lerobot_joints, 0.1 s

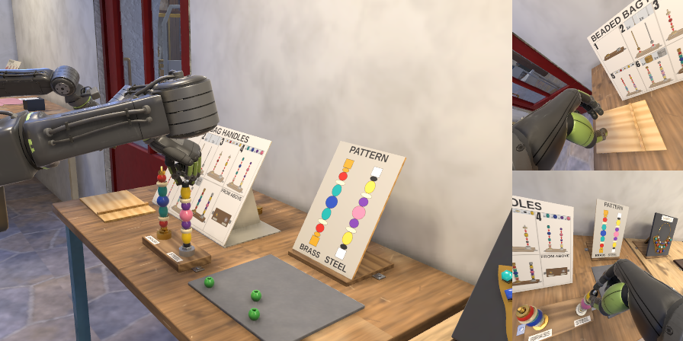R joints 105 34 -101 119 61 -92 133, 490 -113 209, 20 23 -95, 73 -68 -1, 4, tips 15 33 125, 15 60 126, 7 44 70, -10 41 63, -21 39 56. L joints 102 67 -96 108 65 -70 56, 522 331 207, 1 0 -100, -99 -17 -1, 25, tips 15 -27 125, 23 -67 125, 6 -66 126, -10 -40 66, -21 -39 60. Torso joints 382. Base. Camera -145 -1018 547, 66 70 -27, 73 -69 2
{"right_j1.pos": 105.1, "right_j2.pos": 34.4, "right_j3.pos": -100.9, "right_j4.pos": 118.6, "right_j5.pos": 60.9, "right_j6.pos": -92.3, "right_j7.pos": 133.1, "right_grip.pos": 4, "right_thumb_x.pos": 14.7, "right_thumb_y.pos": 32.7, "right_thumb_z.pos": 124.6, "right_index_x.pos": 15.5, "right_index_y.pos": 60.3, "right_index_z.pos": 126.0, "right_middle_x.pos": 6.7, "right_middle_y.pos": 43.7, "right_middle_z.pos": 70.4, "right_ring_x.pos": -9.5, "right_ring_y.pos": 41.1, "right_ring_z.pos": 62.7, "right_little_x.pos": -21.5, "right_little_y.pos": 39.3, "right_little_z.pos": 56.2, "left_j1.pos": 101.7, "left_j2.pos": 67.3, "left_j3.pos": -96.4, "left_j4.pos": 108.3, "left_j5.pos": 65.5, "left_j6.pos": -69.5, "left_j7.pos": 55.7, "left_grip.pos": 26, "left_thumb_x.pos": 14.6, "left_thumb_y.pos": -27.1, "left_thumb_z.pos": 124.6, "left_index_x.pos": 23.4, "left_index_y.pos": -66.7, "left_index_z.pos": 125.2, "left_middle_x.pos": 6.0, "left_middle_y.pos": -66.4, "left_middle_z.pos": 125.6, "left_ring_x.pos": -9.7, "left_ring_y.pos": -40.0, "left_ring_z.pos": 65.9, "left_little_x.pos": -21.4, "left_little_y.pos": -39.4, "left_little_z.pos": 59.8, "t1.pos": 382.4, "forward.pos": 0.0, "left.pos": 0.0, "turn_left.pos": 0.0}

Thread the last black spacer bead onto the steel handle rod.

{"right_j1.pos": 105.4, "right_j2.pos": 35.0, "right_j3.pos": -100.8, "right_j4.pos": 119.1, "right_j5.pos": 61.1, "right_j6.pos": -92.4, "right_j7.pos": 132.9, "right_grip.pos": 6, "right_thumb_x.pos": 14.7, "right_thumb_y.pos": 30.7, "right_thumb_z.pos": 124.7, "right_index_x.pos": 15.5, "right_index_y.pos": 62.3, "right_index_z.pos": 126.0, "right_middle_x.pos": 6.6, "right_middle_y.pos": 43.5, "right_middle_z.pos": 69.8, "right_ring_x.pos": -9.5, "right_ring_y.pos": 41.3, "right_ring_z.pos": 62.8, "right_little_x.pos": -21.3, "right_little_y.pos": 39.3, "right_little_z.pos": 56.2, "left_j1.pos": 101.7, "left_j2.pos": 67.3, "left_j3.pos": -96.4, "left_j4.pos": 108.3, "left_j5.pos": 65.5, "left_j6.pos": -69.5, "left_j7.pos": 55.7, "left_grip.pos": 26, "left_thumb_x.pos": 14.7, "left_thumb_y.pos": -27.1, "left_thumb_z.pos": 124.6, "left_index_x.pos": 23.4, "left_index_y.pos": -66.8, "left_index_z.pos": 125.2, "left_middle_x.pos": 6.0, "left_middle_y.pos": -67.5, "left_middle_z.pos": 124.9, "left_ring_x.pos": -9.8, "left_ring_y.pos": -39.9, "left_ring_z.pos": 65.9, "left_little_x.pos": -20.8, "left_little_y.pos": -39.5, "left_little_z.pos": 59.0, "t1.pos": 382.4, "forward.pos": -0.1, "left.pos": -0.2, "turn_left.pos": 0.0}
